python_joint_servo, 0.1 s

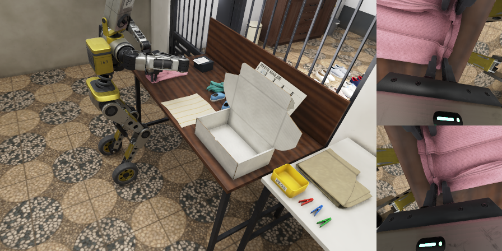R joints 84 23 -104 123 74 -72 13, 290 -10 797, 0 14 -99, 100 -1 0, 15. L joints 81 43 -103 132 72 -72 0, 291 99 797, 0 -14 -99, -100 1 0, 15. Torso joints 344. Base. Camera -449 -1559 1824, 44 63 -64, 85 -52 8
right.servo_j([1.457, 0.395, -1.817, 2.140, 1.290, -1.250, 0.227])
right.gripper.move(0.015)
left.servo_j([1.416, 0.754, -1.797, 2.300, 1.261, -1.258, 0.002])
left.gripper.move(0.015)
torso.move(0.344)
base.move(0.000, 0.000, 0.000)

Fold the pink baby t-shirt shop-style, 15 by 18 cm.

right.servo_j([1.455, 0.400, -1.818, 2.131, 1.290, -1.244, 0.214])
right.gripper.move(0.012)
left.servo_j([1.413, 0.746, -1.799, 2.282, 1.263, -1.257, -0.006])
left.gripper.move(0.011)
